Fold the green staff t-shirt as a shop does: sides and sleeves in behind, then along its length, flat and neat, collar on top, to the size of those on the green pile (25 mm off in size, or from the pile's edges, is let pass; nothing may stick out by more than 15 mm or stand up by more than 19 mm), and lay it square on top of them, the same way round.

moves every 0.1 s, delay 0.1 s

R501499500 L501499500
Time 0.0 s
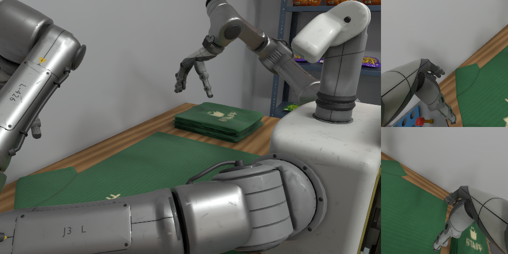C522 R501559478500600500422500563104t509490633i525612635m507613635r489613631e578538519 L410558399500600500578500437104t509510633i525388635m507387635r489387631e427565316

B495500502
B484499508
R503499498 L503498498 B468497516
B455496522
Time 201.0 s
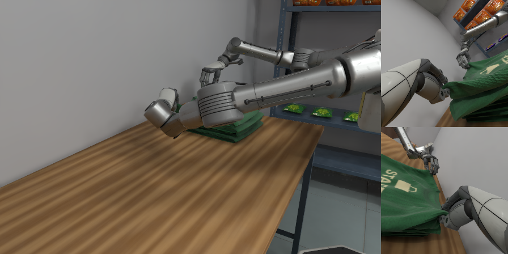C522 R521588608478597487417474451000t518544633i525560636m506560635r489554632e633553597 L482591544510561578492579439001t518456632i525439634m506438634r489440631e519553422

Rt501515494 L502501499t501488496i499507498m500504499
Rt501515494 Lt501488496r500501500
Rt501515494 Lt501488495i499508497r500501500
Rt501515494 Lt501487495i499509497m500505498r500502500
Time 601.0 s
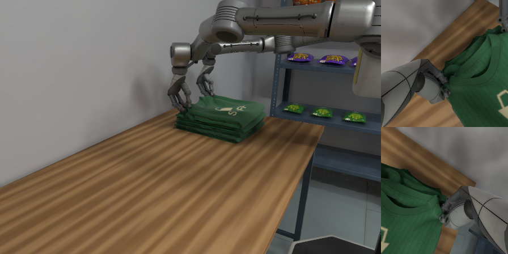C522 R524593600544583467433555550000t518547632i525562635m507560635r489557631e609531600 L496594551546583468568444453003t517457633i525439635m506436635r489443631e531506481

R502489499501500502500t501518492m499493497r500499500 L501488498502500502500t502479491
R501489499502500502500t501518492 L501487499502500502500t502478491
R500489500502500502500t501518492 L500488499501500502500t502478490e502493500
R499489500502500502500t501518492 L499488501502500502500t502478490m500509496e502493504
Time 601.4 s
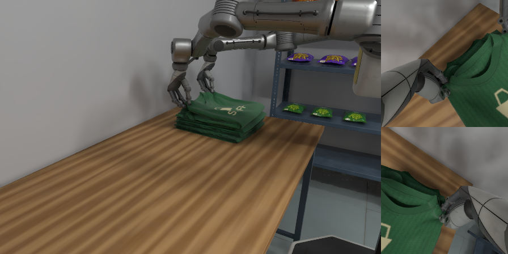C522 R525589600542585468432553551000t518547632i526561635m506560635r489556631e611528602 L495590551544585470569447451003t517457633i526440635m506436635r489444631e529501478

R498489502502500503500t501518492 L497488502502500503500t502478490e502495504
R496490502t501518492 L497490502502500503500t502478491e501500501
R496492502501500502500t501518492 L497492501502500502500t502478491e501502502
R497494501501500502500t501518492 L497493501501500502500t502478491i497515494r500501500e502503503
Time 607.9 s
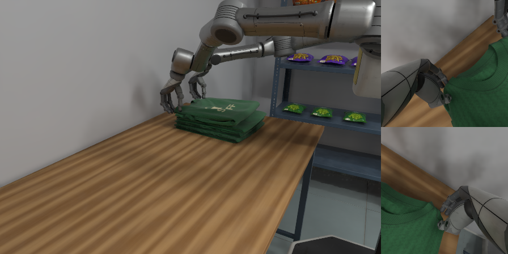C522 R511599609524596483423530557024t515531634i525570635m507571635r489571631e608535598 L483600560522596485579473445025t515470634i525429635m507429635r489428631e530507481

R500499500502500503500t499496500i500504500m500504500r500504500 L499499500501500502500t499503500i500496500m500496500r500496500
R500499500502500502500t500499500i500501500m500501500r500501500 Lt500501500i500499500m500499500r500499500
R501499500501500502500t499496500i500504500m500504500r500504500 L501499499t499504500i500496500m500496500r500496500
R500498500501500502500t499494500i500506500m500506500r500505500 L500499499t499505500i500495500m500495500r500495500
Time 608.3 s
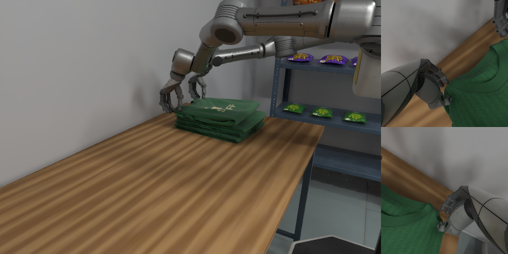C522 R510599609520597485422525558030t515528634i525574635m507574635r489575631e610535599 L482600561520597486580476444031t515473634i525426635m507425635r489425631e530507480

Rt499495500r500505500
hold
hold
hold
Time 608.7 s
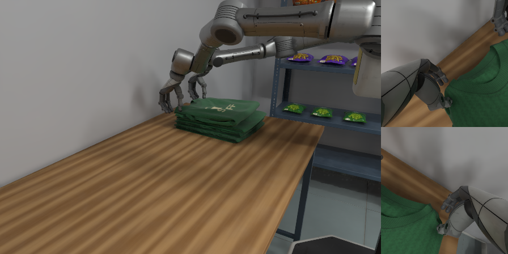C522 R510599610519597486422523558041t514522634i525580635m507580635r489580631e610536599 L482600561520597486580476444041t514478634i525421635m507420635r489420631e530507481

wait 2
R502496499i500499500m500499500 L502496498501500501500m500501500
R502493498501500501500t500501500i500498500r500498500 L502493498t500499500i500502500r500502500
R502489498502500502500t500504500r500496500e500494502 L502489498502500502500t500495500r500505500
R502487497502500503500t501509499i500496500m500498500r500495500 L503487499502500503500t500498500m500501500r500501500
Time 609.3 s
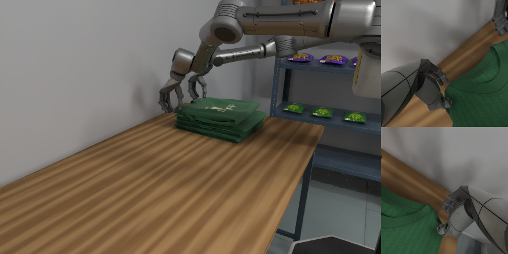C522 R510598610518597487422523558040t514522634i525579635m507579635r489580631e611535600 L482599561519597487580477444040t514478634i525421635m507421635r489420631e530505480

R503485497503500504500t500502500i500498500m500497500r500499500 L503485498503500504500t500497500i500502500r500503500
R504487496503500504500t500505499i500496499m500498500r500497500 L505486497503500504500t501491498i499506499m500503499r500505500
R506487494503499505500t500499500i500499500r500498500 L508486495504500505500t500498500i500503500m500503500r500503500
R509488491504498505500t500501500i500497500m500497500r500497500 L510488492504499506500t500498500i500504500m500504500r500502500e497483491
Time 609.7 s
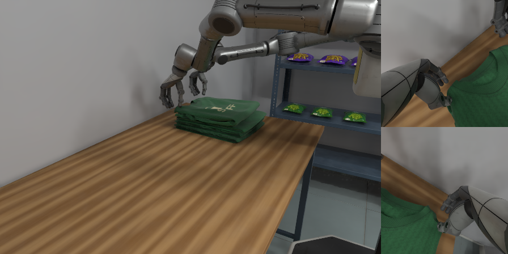C522 R511593609513599491421516559032t515528634i525575635m507576635r489576631e614534604 L482594561514599490581483443032t515472634i525425635m507423635r489425631e528499477

R512490488504497505500t500501500i500497500m500495500r500498500 L513490491504499505500t500500501m500504501r500502500
R513492487503496505500t500502500i500496500r500496500 L515493490504499505500t500498500i500504500m500504500r500503500
R512495487502497505500t500503500i500497500m500496500r500497500 L515496490503498504500t500500501i500501500m500501500r500503500
R511499487502497503500t500502500i500499500m500499500r500497500 L514498491502498503500t500494499i500503499m500501499r500503500
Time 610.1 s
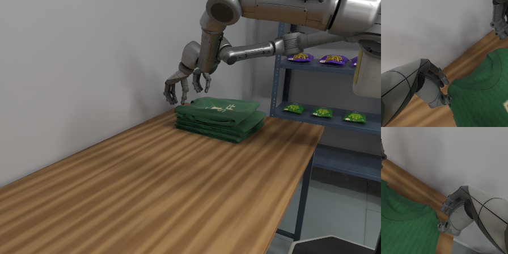C522 R514589605506600497418507556026t515530634i525571635m507572635r489572631e621535609 L487590558505600496583494444025t515470634i525429635m507428635r489429631e526492470

R511500487502497502500t501510498i499495499m500497499 L513500491502498502500t500500501i500501500m500501500r500501500
R511500487501497502500t500500501i500498500m500498500r500498500 L513500491502498502500t500497500i500503500m500504500r500502500e497501492
R511500488501498502500t500499501i500500501m500500501 L512500491501498501500e498501495
R510500489t500502500i500499500m500499500 L511499492501498501500t500496499i500501500m499500500e499500497
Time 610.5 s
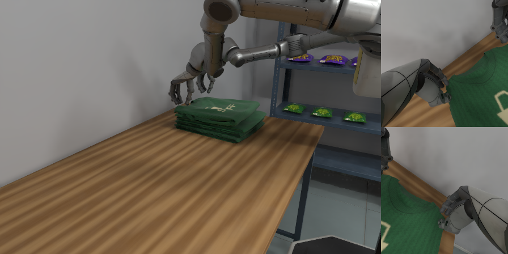C522 R518589600501600500415501553016t516536633i524567635m507569635r489569631e626537611 L492590555501600499584499446021t515468635i525431635m507430635r489431631e524491465

R508500491500499500500t500500501i500499500m500499500r500499500 L508500493t501488497i500504499m500501499r500501500
R505500493500498500500t500503499i500497499 L506499495500499500500t500500499i500499500m500499500
Rt501510497i500494498m500496499 Lt500495499i500503500m500502500
Rt500501500i500501500m499500500 L502499499t500490497i499506498m500504499
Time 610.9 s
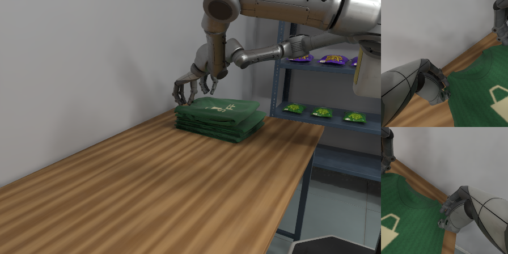C522 R521589597500600500414500551017t516535634i524567635m507568635r489567631e629538612 L495590552500600500586500448011t517460633i525434635m506431634r489433631e524490463

R501499499t500505499i500499500m500499500 Lt501481493i499511496m500506498
Rt499494502i500503502 Lt499508502i500497501m500500501
Ri500501501
hold
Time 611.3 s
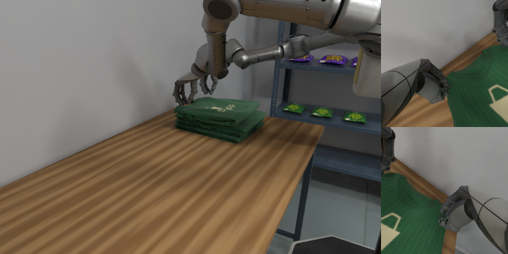C522 R521589596500600500414500551010t517540633i525565635m506567635r489567631e629538612 L495590552500600500586500449000t518453630i524439633m506435634r489433631e524490463

R501500499 L501500499
R501501499 L501501499
R501503499 L501503499
R501504499 L501505498
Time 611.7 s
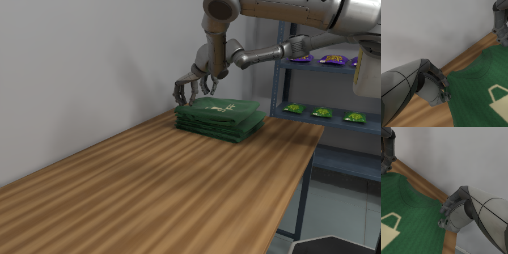C522 R522590596500600500414500551015t516535634i525566636m507566635r489567631e629539612 L495590552500600500586500449016t516466634i524434635m506433635r489433631e524490463

R501506499e497501498 L501507498
R500508499 L502507499
R500508499 L502508499
R501509499 L501508499
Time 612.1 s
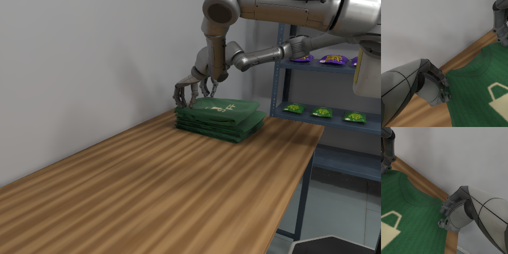C522 R521592596500600500414500551015t516535634i525566636m507566635r489567631e629539612 L496593552500600500586500448016t516466634i524434635m506433635r489433631e524493464

R501509499 L501509498
R501509499 L501508498
R501508499 L501508499
R501507500 L501507499
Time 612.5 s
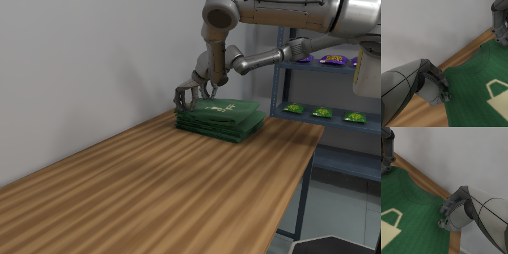C522 R521597596500600500414500551015t516535634i525566636m507566635r489567631e629542611 L496597552500600500586500448016t516466634i524434635m506433635r489433631e523496464

R501506500 L502506499
R501504499 L502504499
R501503499m500501501 L501503499
hold
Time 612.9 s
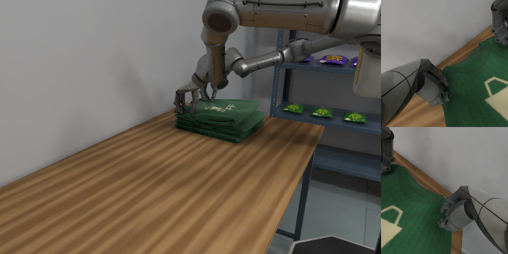C522 R521599596500600500414500551015t516535634i525566635m507566635r489567631e629543610 L496599552500600500586500449016t516466634i524434635m506433635r489433631e523499464

Rt500499500i501501500 Li501499500
hold
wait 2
R501499499 L501497499
R501495499 L501494499t500500501e502493504
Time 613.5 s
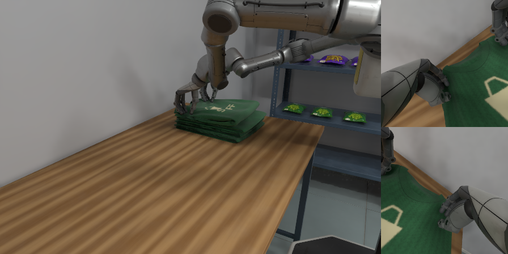C522 R521599596500600500414500551016t516535634i525567635m507566635r489567631e629543610 L496600552500600500586500449016t516466634i525433635m506433635r489433631e523499464

R502491499t500499500 L502489498e501492502
R504487499 L503486498e501490500
R506486498i499500500 L504486496
R508489497 L506489495t500500499i499500500
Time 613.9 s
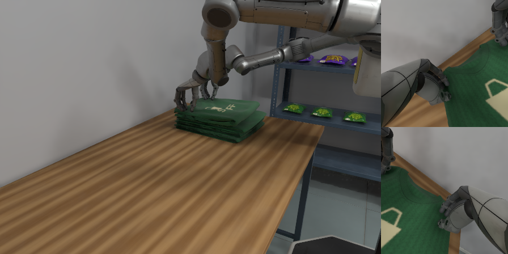C522 R522595596500600500414500551017t516534634i525567635m507567636r489567631e630541611 L497595552500600500586500448016t516466635i525433635m506433635r489433631e523495463

R511493496 L509493493
R515496496t500501500 L511496491
R518497496 L513498489
R520497495 L515498488
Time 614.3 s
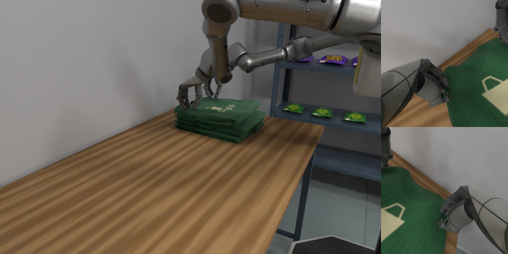C522 R527593595500600500414500551017t516534634i524567635m507567636r489567631e633541613 L500593549500600500586500449016t516466634i524433635m506433635r489433631e523492461

R520498495e511499506 L516499489
R517499495e510499505 L514499490
R514505496e508502503 L511505491
R511511497 L508511493
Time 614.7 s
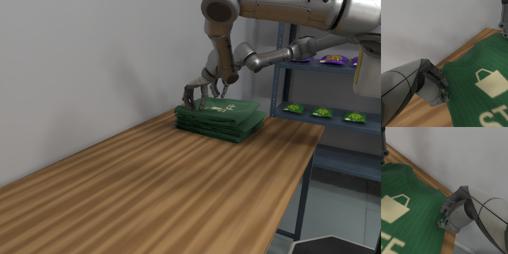C522 R535593593499600500414499551016t516535634i524567635m507567636r489567631e639541616 L506593545500600500586501449016t516466634i524433635m506433635r489433631e522492457

R507514498 L505514496e500510505
R503512499 L502511499
R501509499 L501509499
R501507499 L501507498
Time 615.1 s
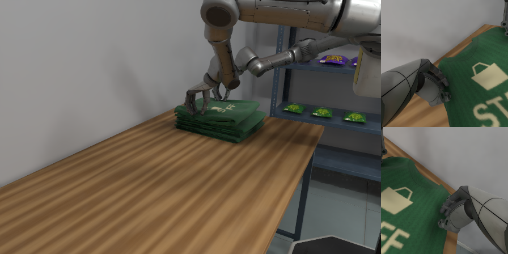C522 R537598593500600500414500551016t516535634i524567635m507567636r489567631e641543616 L507598544500600500586500448016t516466634i524433635m506433635r489433631e522494458

Ri501500500
R501501499t500499500 Li501501500
Li501500500r500501500
Rm500500499 Lt500496499i500502499m500502499r500504500
Lt501491498i499505499m500503499r500505500
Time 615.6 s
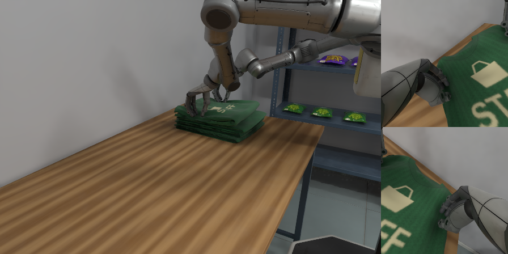C522 R537599593500600500414500551016t516535634i525566635m507567636r489567631e641544616 L508599543500600500586500449016t516465634i525433635m506433635r489433631e521496458

Lt501491498i499505499
Lt500494498
R501498499 L501498499t499499500m500501500r500502500
R501495499i500501501 L501495499t499502501i500499500
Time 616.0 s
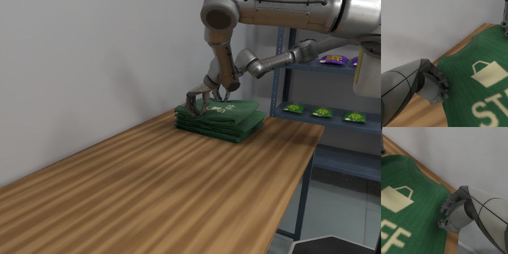C522 R537599593500600500414500551016t516535634i525566635m507567635r489567631e641544616 L507599543500600500586500449004t518457632i524437634m506436634r489438631e521496458

R502491498m500500501 L501490499t499504501
R503487498 L502486498r500501500
R504486497 L504486497t499503501i500499501
R505488497 L506489496t499505502i501498501m500497501r500498500
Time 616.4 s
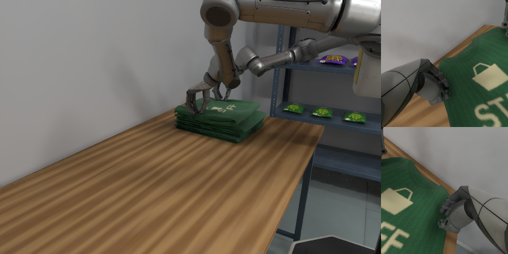C522 R537596593500600500414500551017t516534634i525567636m507567636r489567631e641543617 L508596543500600500586500449007t517460633i524436634m506436634r489440631e521494457

R508492495i500500499 L509492494t499505501i501498501r500493500
R512495494 L511495492i500498500
R515496492 L514497490e500497498
R517497490 L517498489e500496498
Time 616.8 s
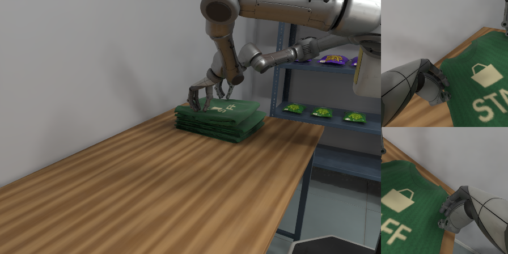C522 R541593591500600500414500551017t516534634i525567635m507567636r489567631e643542618 L511593541500600500586500448015t516465634i525434635m506434635r489434631e521491455

R517498490 L517498489
R516499491 L516499490
R513504492 L513504491
R511510494 L510510493
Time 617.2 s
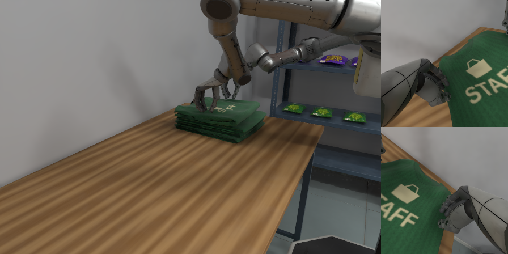C522 R547592588500600500414500551017t516534634i525567635m507567636r489567631e647542619 L517592537500600500586500449016t516466634i525433635m506434635r489433631e521490453

R507513496e503505499 L506513495
R503512498 L503512498
R501510499 L501510499
R501508499 L501508499
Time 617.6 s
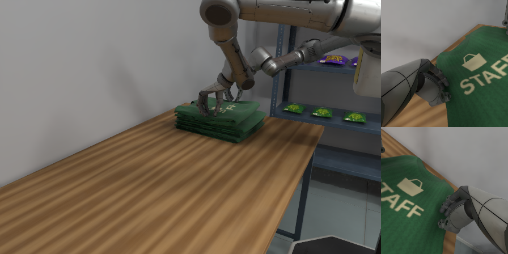C522 R550597586500600500414500551017t516534634i525567635m507567636r489567631e649544619 L520597535500600500586500449016t516466634i525433635m506434635r489433631e520494453

R501504499 L501504499
hold
Ri500499500
hold
Ri500500501
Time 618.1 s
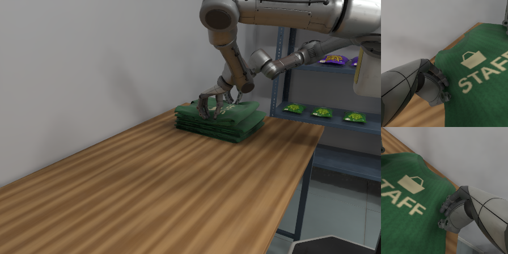C522 R550599586500600500414500551016t516534634i525566635m507567636r489567631e650546618 L520599535500600500586500448016t516465634i525433635m506434635r489433631e520496453

R501498499t500501500 L500498499
R501495499i500499500m500499499r500499500 L500496499m500501500r500501500
R500491499t500502499i499497499m500498499r500497500 L501492499t500498500r500503500e501492501
R500488499500499500500t500506498i499495498m500497499r500494500 L501489499500501500500t501492498i500504499m500502499r500505500e502489502
R501486499500498500500t501512497i499493498m500496499r500494500 L501486499500502500500t501484495i499508497m500504498r500505500
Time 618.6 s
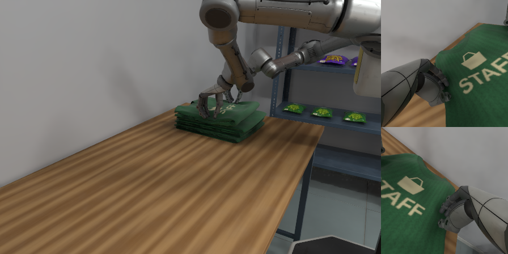C522 R550597586500600500414500551014t516536634i525565635m507566635r489566631e649545618 L520598535500600500586500449015t516465634i525433635m506434635r489434631e520495453

R501485498500497500500t501517494i499490497m500495498 L501485499500503500500t502478492i499512496m500507497
R499485497500496500500t501518493i499490496m500495498 L500485500500504500500t501483493i499509497
R498487495500496500500t498489503i501506502m500503501r500501500 L500487500500504500500t498513504i501493503m500497502r500499500
R496488493500495500500t498491504i501504502m500502502r500502500 L501489500500506500500t498511505i500497502m500497503
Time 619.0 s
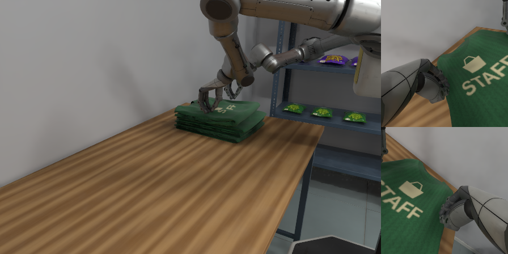C522 R550592585500600500412500547000t519548630i524558633m507560633r489560631e649542620 L520592535500600500584500445000t519450630i524440633m506441633r489439631e521490451

R494489490500493500500t498495503i500501501r500501500 L501489500500507500500t498509503i500497501m500497502r499500500
R493490488500492500500t499496502i500501501m500501501 L501490501500507500500t500494499i499504499m500502500r500501500
R493491487500492500500t500501500i500498500m500498500r500499500 L500492501500507500500t500499500i500501500m500502500
R494494489500494500500t500503499m500499500 L501495501500507500500t500502501i500499501m500501500
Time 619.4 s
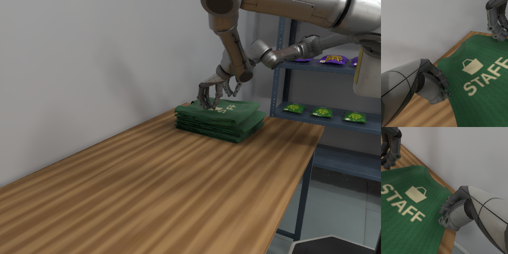C522 R548588582500600500408500539006t517540634i525562635m507563635r489561631e647539620 L520588536500600500578500438005t517459633i524437635m506437635r488438631e521486449

R495496492500495500500t500501500i500499500m500500501e493495499 L500496500500505500500t500496499i500502499m500502499
R498497495m500501500 Lt500501501i501501500m500501500
R500498498t500507498i499495499m500497499 L501498499501501500500t500499500i500501500
Rt500501500i500499500m500498500 Lt500492497i499505499m500502499
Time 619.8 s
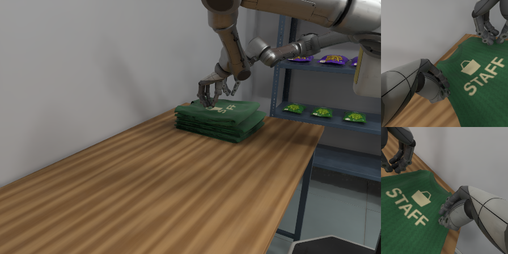C522 R545586579500600500405500532005t517540634i525561635m507562636r489561631e644537620 L520587536500600500574500432001t518456633i524439634m506440635r489439631e521485447

Rt500505499i500497499m500498500 Lt500502500i500500501m500500501
Rt499497501i501502500 Lt499504501i501500500m500500501
Lt499505502i501499501
Ri500502501 L500500500
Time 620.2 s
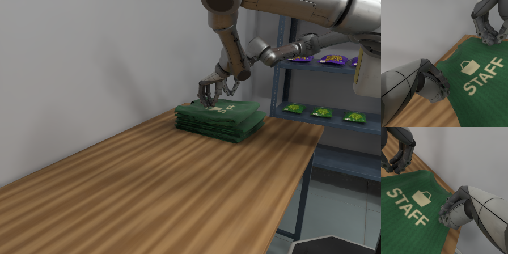C522 R545586579500600500405500532000t518544633i525558635m507560635r489561631e644537620 L520587536500600500573500432001t517457633i525440635m506440636r489439631e521485447

hold
hold
hold
B494500500
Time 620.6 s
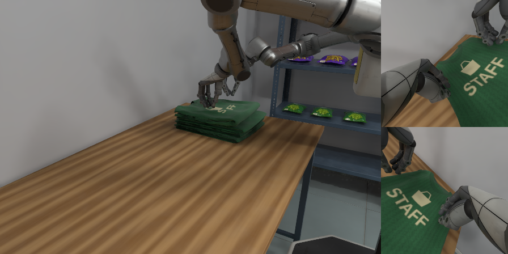C522 R545586579500600500405500532002t517541634i525560636m507560635r489561631e644537620 L520587536500600500573500432003t517459634i525439636m506440636r489439631e521486447

B481500500
B465500500
B453500500
B448500500
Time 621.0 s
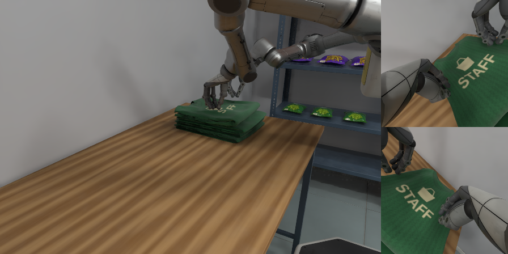C522 R553587574501600500405501532002t517541634i525560636m507560635r489561631e651537616 L528587532500600500573500432003t517459634i525439636m506440636r489439631e527485443

B452500499
B462500499
L495504503 B479500500
hold
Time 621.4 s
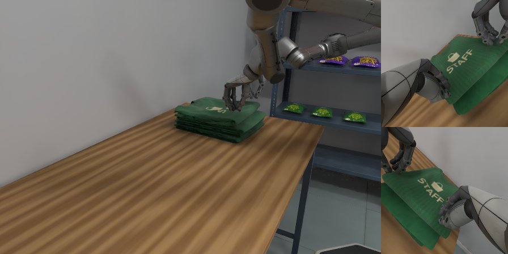C522 R570585564500600500405500532002t517541634i525560636m507560635r489561631e668537606 L545586522500600501573501432003t517459634i525439636m506440636r489439631e544486434

hold
hold
hold
hold
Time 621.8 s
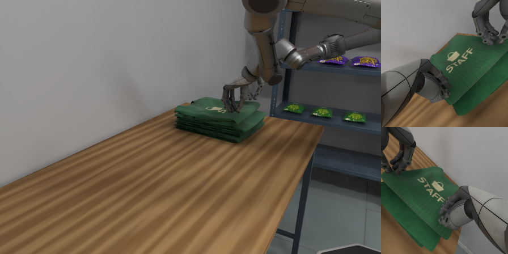C522 R569587565501600500405501532002t517541634i525560636m507560635r489561631e669537605 L543588523500600500573500432003t517459634i525439636m506440636r489439631e545486433

hold
hold
hold
hold
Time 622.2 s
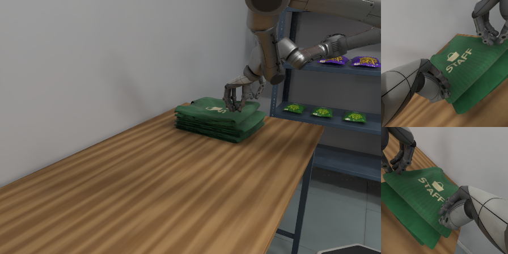C522 R570586564500600500405500532002t517541634i525560636m507560635r489561631e669537605 L544587522500600500573500432003t517459634i525439636m506440636r489439631e545486433

hold
R500498496
R499499494500499500500 L502500499500501500500
R497501491500498500500 L502502499
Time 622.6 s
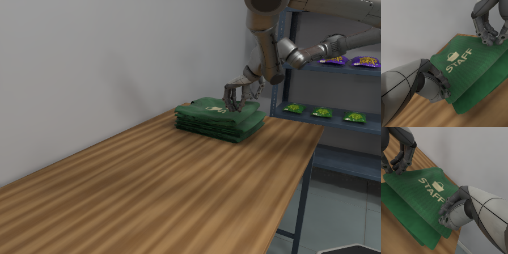C522 R569586564500600500405500532002t517541634i525560636m507560635r489561631e668537605 L544587522500600500573500432003t517459634i525439636m506440636r489439631e545486433

R495502489500498500500 L502503499500502500500i500501500r500501500
R494502487500498500500 L502503499500502500500
R495503486500498500500 L503504499500502500500
R496504486500498501500 L503505499500502500500
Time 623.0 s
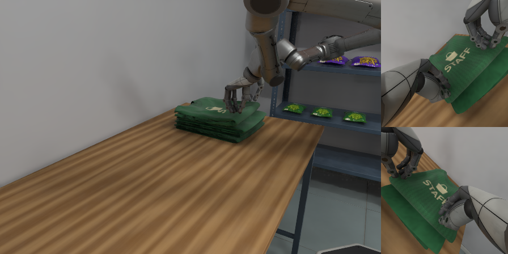C522 R567587559501600500404500530002t517541634i525560636m507560635r489561631e665539603 L545588522500600500571500430003t517459634i525440636m506440636r489440631e545487432

R496505488500498501500 L503505500
R497505491 L502506500500501500500
R499506493 L502507499
R500508496 L502508498
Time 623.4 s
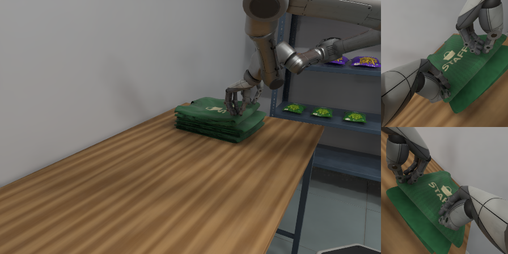C522 R565589555500600500404500527002t517541634i525560636m507560635r489561631e662541601 L546591522500600500570500428003t517459634i525440636m506440636r489440631e544489433

R500510496 L502508499
R500512496 L502509499
R500513496 L501511499
R500512498 L501511499e499510503
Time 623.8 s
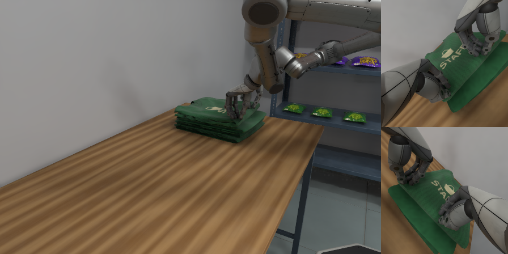C522 R565594553500600500404500527002t517541634i525560636m507560635r489561631e662544600 L546595522500600500570500428002t517459634i525440636m506440636r489440631e544492433

R501511499 L501509499e500508505
R501509499 L501507499
R501506499 L501505499
R501503499 L501503499i500499499m500500499
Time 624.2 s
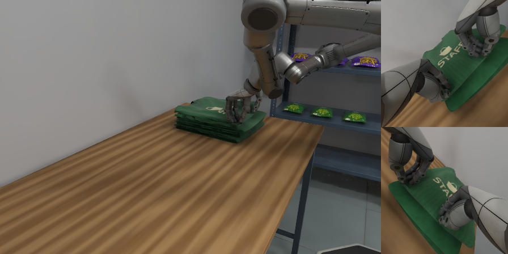C522 R565599553500600500404500527002t517541634i525560636m507560635r489561631e662547598 L546599522500600500570500428002t517459634i525441636m506440636r489440631e544496434

hold
hold
hold
R500497500 L501497500t500499500
R501493500 L501494500i499500501
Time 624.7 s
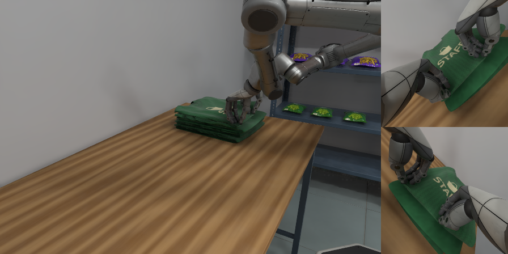C522 R565599553500600500404500527003t517541634i525560636m507560635r489560631e663548598 L546599522500600500570500428003t517459635i525440635m506440635r489440631e544496434

R501489500e497491503 L501490500m500499501
R501486500 L501488500m500500501
R502486501 L502487501
R503488503 L503488502i501500500
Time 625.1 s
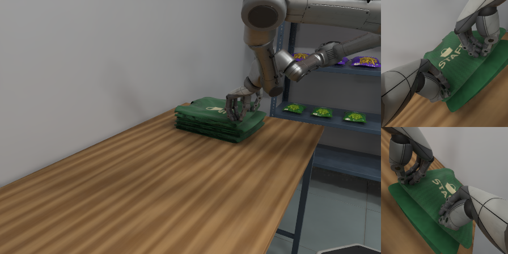C522 R565596553500600500404500527003t517541634i525560636m507560635r489560631e662545599 L546596522500600500570500428002t517458635i524440636m506440636r489440631e544494433

R505491506 L505492506
R506494509 L507495509
R508497513 L510497512e503497515
R510498515 L511497514e504498518
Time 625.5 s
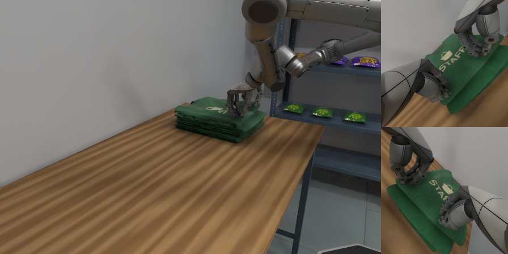C522 R567592556500600500404500527003t517541634i525560636m507560635r489560631e664543601 L548593524500600500570500428002t517458634i525440636m506440636r489440631e544492435

R510499513 L510499513e504501518
R508501510 L508501511
R505507507 L506507507
R503512504 L504512504
